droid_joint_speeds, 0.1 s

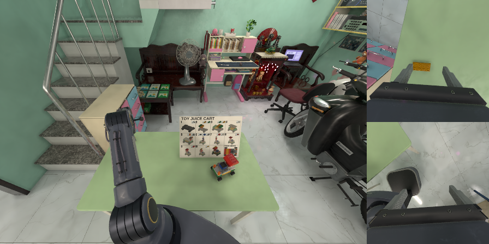R joints 10 -17 -27 115 -25 69 -24, 221 -440 1015, 0 1 -100, -10 -99 -1, 110. L joints 38 55 -20 49 3 63 -97, 464 630 793, -1 -1 -100, -76 -66 1, 78. Torso joints 486. Base. Camera 48 35 1506, 67 30 -68, 40 -91 0

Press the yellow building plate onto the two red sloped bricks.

[0.00, 0.00, 0.00, 0.00, 0.00, 0.00, 0.00, 0.00, 0.24, 0.32, 0.06, -0.59, 0.03, 0.23, -0.11, 0.29, 0.000, 0.000, 0.000, 0.00]
